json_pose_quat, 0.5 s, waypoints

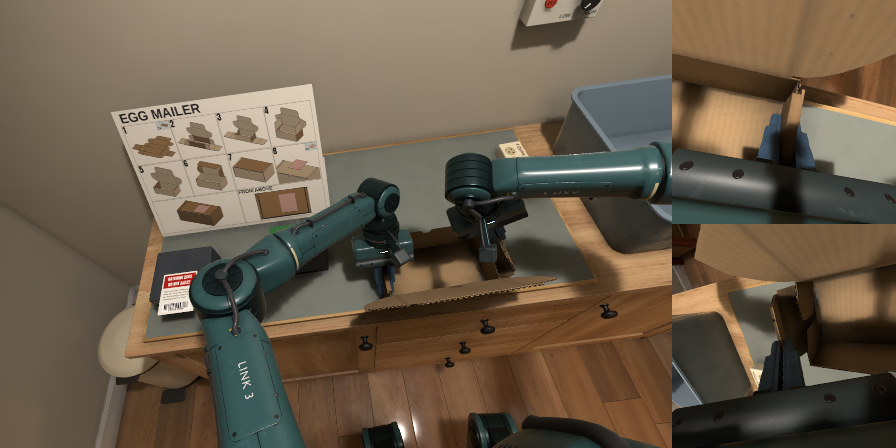R 459 -108 144, 2 -48 -88, -4 88 -48, 2. L 425 102 38, -45 -2 -89, -3 100 -1, 10. Base. Camera 163 174 718, 53 2 -85, -10 -99 -8
{"right": {"position": [0.459, -0.108, 0.144], "rotation": [0.005, -0.020, 0.969, -0.247], "gripper": 0.002}, "left": {"position": [0.425, 0.102, 0.038], "rotation": [0.230, 0.013, -0.973, 0.007], "gripper": 0.010}, "base": [0.000, 0.000, 0.000]}

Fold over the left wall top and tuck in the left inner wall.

{"right": {"position": [0.459, -0.092, 0.138], "rotation": [0.003, -0.026, 0.963, -0.269], "gripper": 0.017}, "left": {"position": [0.422, 0.104, 0.029], "rotation": [0.253, 0.012, -0.967, 0.008], "gripper": 0.009}}
